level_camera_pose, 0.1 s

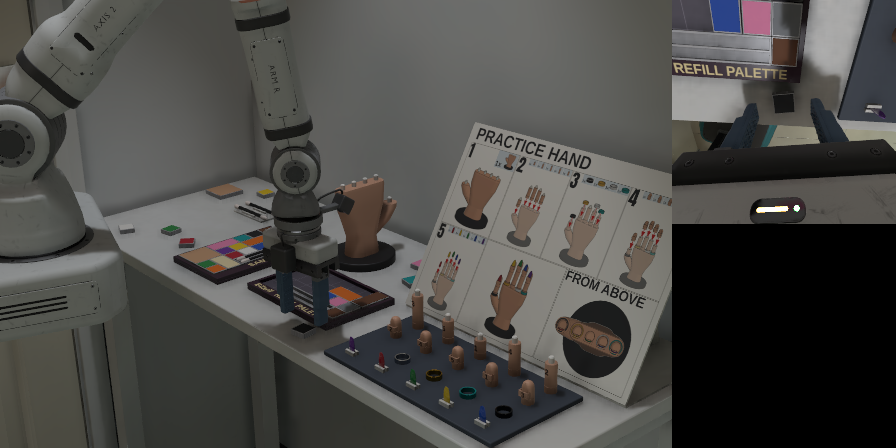R -74 700 1491, 0 100 1, 73 0 -68, 59. Base. Camera 737, -1 35 93, 100 4 0
R481675623500600501573500432059 B500500500

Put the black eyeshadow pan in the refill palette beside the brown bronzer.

R481676622500600500573500432059
